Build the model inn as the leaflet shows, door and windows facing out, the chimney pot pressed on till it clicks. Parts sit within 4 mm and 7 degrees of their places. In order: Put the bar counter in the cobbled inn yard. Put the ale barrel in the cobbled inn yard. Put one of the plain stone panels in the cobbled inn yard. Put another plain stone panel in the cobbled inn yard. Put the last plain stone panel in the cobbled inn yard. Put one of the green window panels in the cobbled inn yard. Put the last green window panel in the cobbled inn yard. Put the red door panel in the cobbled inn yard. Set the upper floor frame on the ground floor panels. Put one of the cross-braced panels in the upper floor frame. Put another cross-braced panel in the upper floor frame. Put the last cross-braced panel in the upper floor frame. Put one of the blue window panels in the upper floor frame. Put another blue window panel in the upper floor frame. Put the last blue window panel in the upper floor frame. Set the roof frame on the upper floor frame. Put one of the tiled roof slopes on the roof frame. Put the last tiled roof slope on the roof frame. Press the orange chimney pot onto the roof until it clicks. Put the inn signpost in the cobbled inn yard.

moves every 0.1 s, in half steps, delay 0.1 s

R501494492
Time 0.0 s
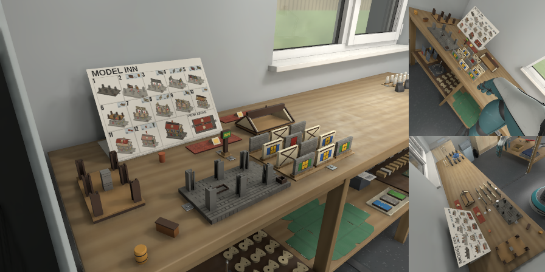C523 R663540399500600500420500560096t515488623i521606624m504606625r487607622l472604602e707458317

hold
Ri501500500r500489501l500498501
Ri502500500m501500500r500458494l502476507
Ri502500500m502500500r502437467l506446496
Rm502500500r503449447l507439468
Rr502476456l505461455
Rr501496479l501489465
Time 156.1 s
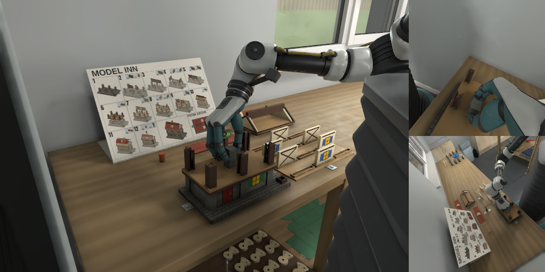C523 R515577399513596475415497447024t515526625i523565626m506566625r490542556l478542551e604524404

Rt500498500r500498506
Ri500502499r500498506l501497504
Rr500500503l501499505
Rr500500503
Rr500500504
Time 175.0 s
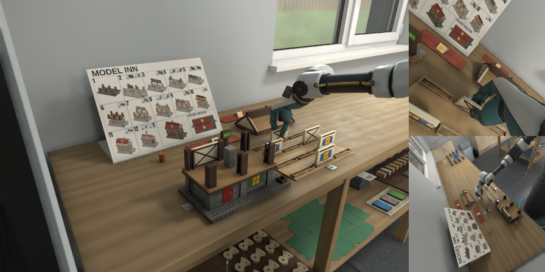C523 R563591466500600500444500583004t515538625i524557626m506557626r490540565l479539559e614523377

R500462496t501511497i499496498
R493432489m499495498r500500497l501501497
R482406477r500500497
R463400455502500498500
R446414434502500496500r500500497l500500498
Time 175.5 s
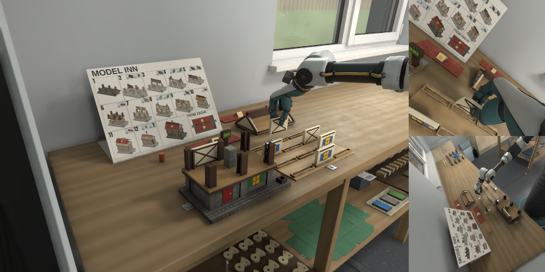C523 R559573460501600501444500583004t515539625i524558625m506557626r490540561l479540555e624521378

R432434419502500496500
R424442414502500494500
R422448412502500494500r500501498l500501498
R422448412502500494500
R422450412502500496500
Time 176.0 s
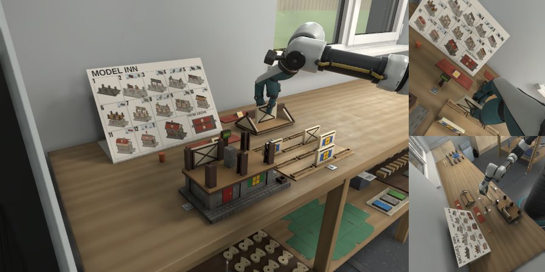C523 R541560439505600504444500583004t515539625i524558625m506557626r490541557l479541552e616529370

R422448412502500496500r499501499l500501499
R424450410502500494500
R424450410502500494500
R428468417502498494500
R435496425502498496500
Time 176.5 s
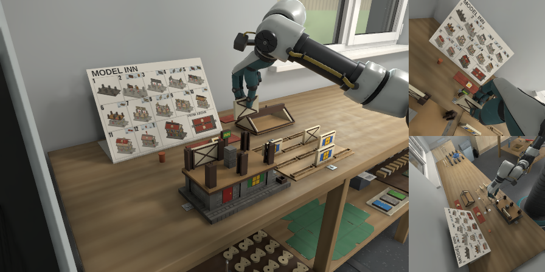C523 R524551420509599506444500583004t515539625i524558625m506557626r490542557l478542551e592535354

R456528447
R476546470
R493540489
R500522496500500500500
hold
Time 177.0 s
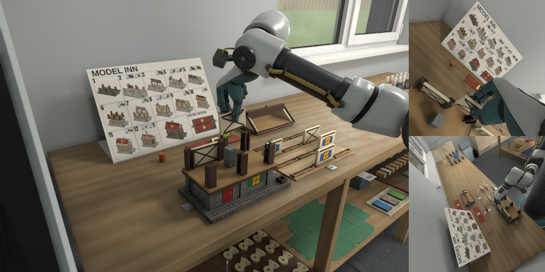C523 R518559413510599506444500583004t515539625i524558625m506557626r490542557l478542551e587537345

hold
hold
R502500496502498498500
R502506496504496496500
R502516496
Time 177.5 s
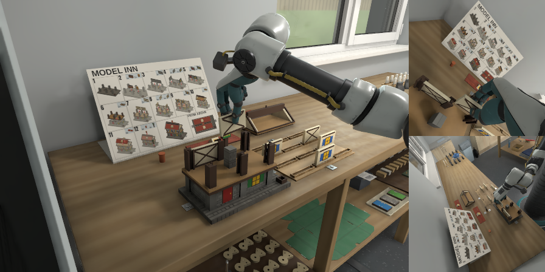C523 R518560413511599508443500582004t515539625i524558625m506557626r490542557l478542551e587538345

R500520496
R498512496500500502500
R496504496498500506500
R500500498495500510500
R504502500491500513500
